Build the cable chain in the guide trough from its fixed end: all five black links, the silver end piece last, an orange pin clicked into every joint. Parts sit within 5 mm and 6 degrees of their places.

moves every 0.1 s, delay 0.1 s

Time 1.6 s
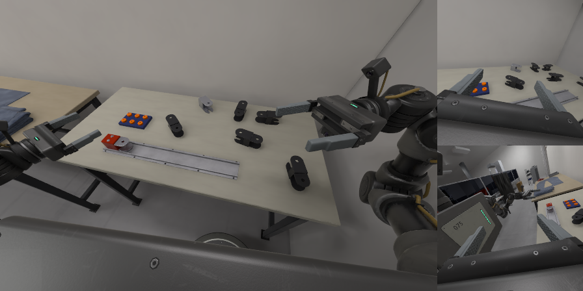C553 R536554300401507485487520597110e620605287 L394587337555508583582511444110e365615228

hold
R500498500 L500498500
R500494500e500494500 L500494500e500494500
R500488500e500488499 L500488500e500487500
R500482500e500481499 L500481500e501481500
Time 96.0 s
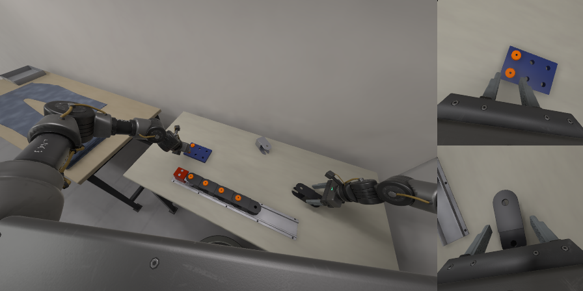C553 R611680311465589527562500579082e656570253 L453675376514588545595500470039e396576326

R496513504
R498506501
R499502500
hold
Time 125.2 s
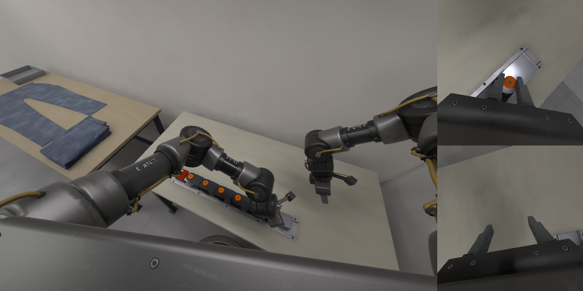C553 R619663306548585478458500409074e617554308 L564673288548588508516500401024e482593318

hold
hold
hold
hold
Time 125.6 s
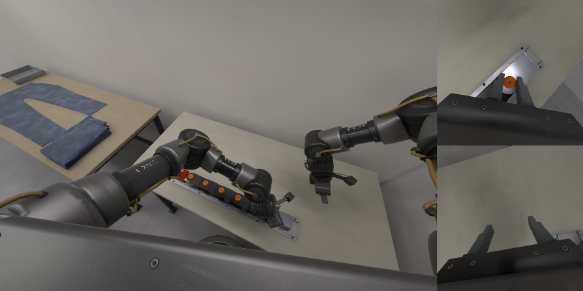C553 R619663306548585478458500409074e617554308 L564674288548587508516500401024e480595317

L501504499
L502501499
L502500499
L501500499500500501515
L500500500500500500500
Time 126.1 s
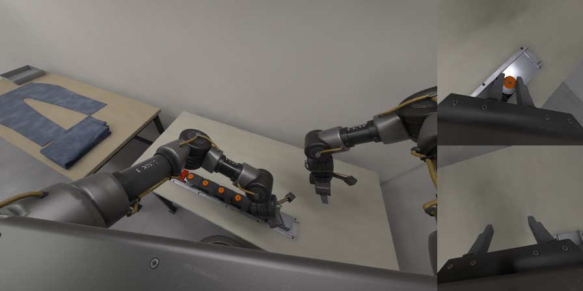C553 R618663306548585478458500409074e617554308 L564674287548588508516500401024e481595317

hold
hold
hold
hold
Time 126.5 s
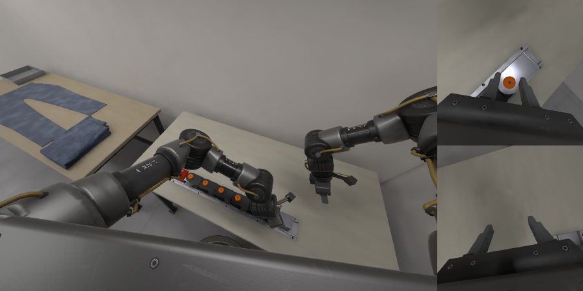C553 R618663306548585478458500409074e616554308 L564674287548588508516500401039e481595317

L500498499
L500492499
L498483500
L486472502
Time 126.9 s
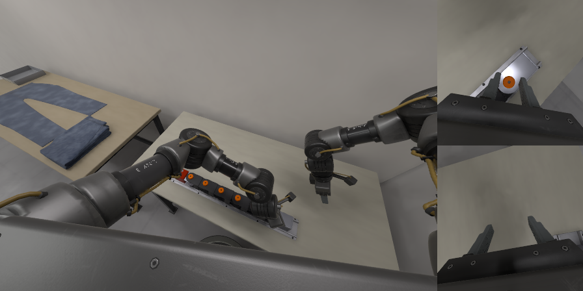C553 R618663306548585478458500409074e616554308 L564672287548588508516500401039e481595317

L472466504500500500521
L459465506
L451470507
L446474507
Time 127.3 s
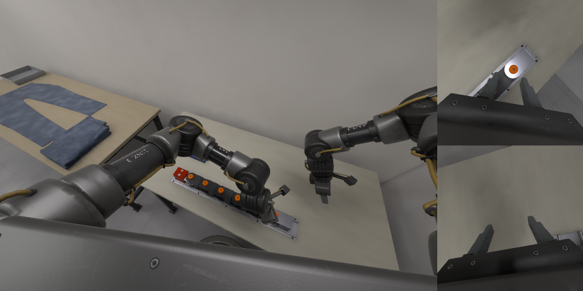C553 R618663306548585478458500409074e616554308 L552659289548587508516500401052e475587324

L444477507
L446479506
L450481506
L461485505
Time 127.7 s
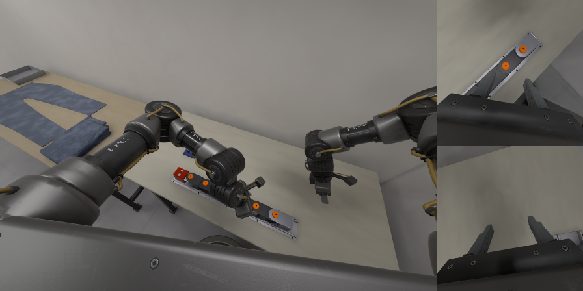C553 R618663306548585478458500409074e617554308 L531649291548587508516500401060e459580332

L473490503
L487495501
hold
hold
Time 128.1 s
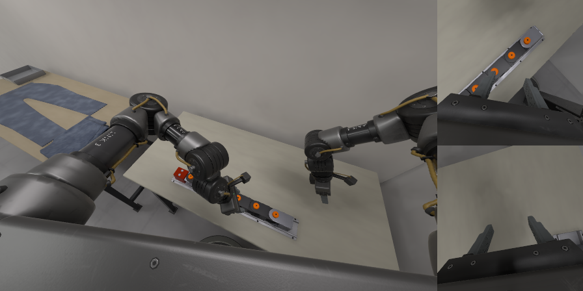C553 R619663306548585478458500409074e617554308 L522646293548587508516500401060e450575335

hold
hold
L499500500
hold
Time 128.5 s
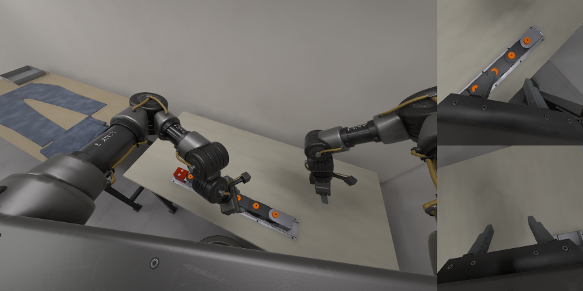C553 R618663306548585478458500409074e616554308 L521646293548588508516500401060e450575335

hold
hold
hold
hold
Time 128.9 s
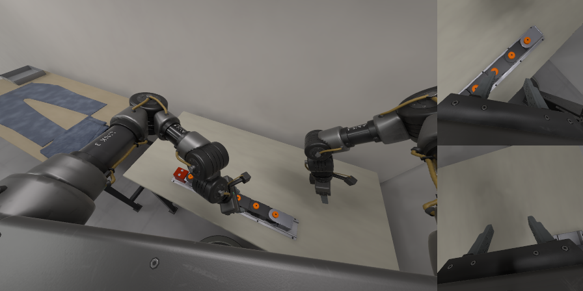C553 R618663306548585478458500409074e616554308 L521646293548588508516500401060e450575335

hold
hold
hold
hold
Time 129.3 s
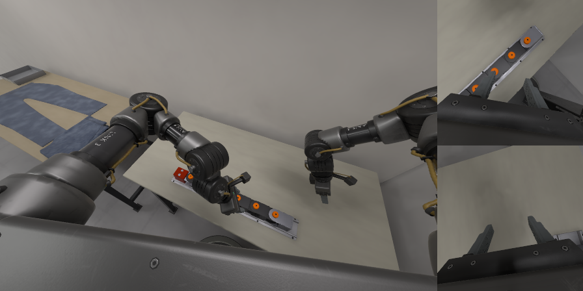C553 R618663306548585478458500409074e617554308 L521646293548588508516500401060e450575335

done
